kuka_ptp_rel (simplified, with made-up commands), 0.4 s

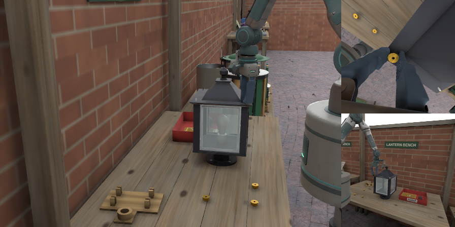R joints 26 24 129 1 27 123, 404 -177 303, 1 0 -100, 51 -86 0, 22. Torso joints 327. Base. Camera 169 1271 684, 34 -90 -29, -94 -35 -1

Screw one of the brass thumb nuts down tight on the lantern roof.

PTP_REL {A1 0.28, A2 -0.51, A3 1.03, A4 -0.76, A5 -0.57, A6 33.90}
GRIP(32.4)
